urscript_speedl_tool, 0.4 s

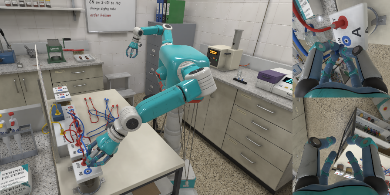R -122 404 1641, -29 96 -3, 9 0 -100, 34, tips 0 -24 124, 24 0 123, 0 24 123, -24 0 123. L -173 508 499, -62 76 -19, 36 49 79, 3, tips 0 3 120, 15 0 121, 0 -14 121, -5 0 123. Base. Camera 649, 2 44 90, 100 -4 0

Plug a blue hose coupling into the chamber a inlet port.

speedl(in_tool([0.000, 0.000, 0.000, 0.00, 0.00, 0.00]), a=5) # right
rq_move(186) # right
set_thumb([0.000, 0.000, 0.000]) # right
set_index([0.000, 0.000, 0.000]) # right
set_middle([0.000, 0.000, 0.000]) # right
set_ring([0.000, 0.000, 0.000]) # right
speedl(in_tool([-0.007, 0.015, 0.030, 0.04, 0.04, -0.04]), a=5) # left
rq_move(255) # left
set_thumb([0.000, 0.000, 0.000]) # left
set_index([0.000, -0.003, 0.000]) # left
set_middle([0.000, 0.000, 0.000]) # left
set_ring([0.000, 0.000, 0.000]) # left
set_base([0.000, 0.000, 0.000])
